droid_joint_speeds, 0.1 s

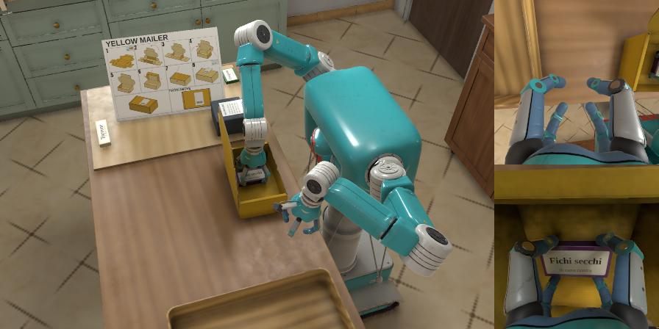R joints 136 29 -116 109 -54 49 131, 374 -26 20, 5 -1 -100, -65 76 -4, 76, tips 0 -43 123, 45 0 123, 0 46 123, -48 0 123. L joints 94 100 -56 129 -62 89 11, 350 315 172, 20 -14 -97, 68 -69 24, 46, tips 0 29 123, 30 0 123, 0 -30 123, -29 0 123. Torso joints 325. Base. Camera 704 1088 1329, -18 -65 -73, -96 29 -2

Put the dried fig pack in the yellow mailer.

[0.00, 0.00, 0.00, 0.00, 0.00, 0.00, 0.00, 0.51, 0.000, -0.033, 0.011, 0.066, 0.000, 0.018, 0.000, 0.072, 0.022, -0.072, 0.000, 0.013, 0.00, 0.00, 0.00, 0.00, 0.00, 0.00, 0.00, 0.64, 0.000, 0.000, 0.000, 0.000, 0.000, 0.000, 0.000, 0.000, 0.000, 0.000, 0.000, 0.000, 0.000, 0.000, 0.000, 0.00]
